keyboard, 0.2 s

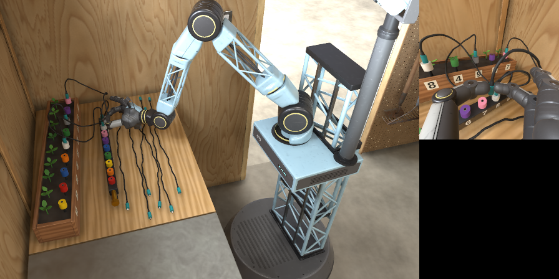R -437 1055 1352, -94 20 26, 26 -2 96, 5, tips 0 -10 156, 30 94 176, 0 18 158, -30 95 176. Base. Camera 2073, 1 66 75, 100 -2 0

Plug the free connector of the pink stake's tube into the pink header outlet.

> a11 f18 s4 j1 x5
